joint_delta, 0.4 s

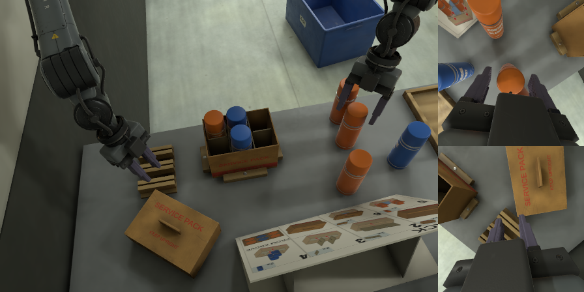R joints 77 37 -97 56 -55 11 59, 650 -308 145, 21 27 -94, 78 -62 0, 30. L joints 86 40 -114 85 -42 0 90, 590 210 148, 26 -26 -93, -70 -71 0, 72. Torso joints 579. Base. Camera 1050 -126 819, -54 -1 -84, 14 98 -10

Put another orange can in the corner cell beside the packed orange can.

L495498501497503499498440 B500500500
